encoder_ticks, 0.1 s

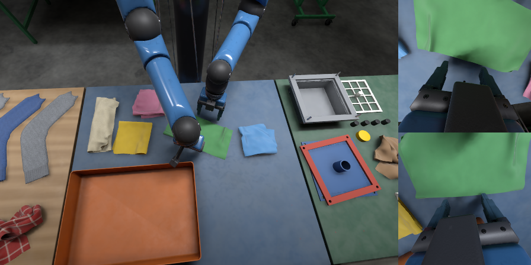R joints -25 28 54 6 -89 -138, 514 12 40, -15 5 -99, 30 96 0, 76. L joints -24 -11 104 -1 -85 7, 372 89 39, 13 -4 -99, -29 -96 0, 76. Torso joints 779. Base. Camera 738 10 704, -39 5 -92, 0 100 6
1766,2372,2657,2119,1040,472,76,1772,1925,3230,2037,1079,2131,76,779,0,0,2048

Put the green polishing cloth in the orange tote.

1759,2363,2671,2115,1040,479,76,1767,1935,3220,2036,1079,2133,76,779,0,0,2048
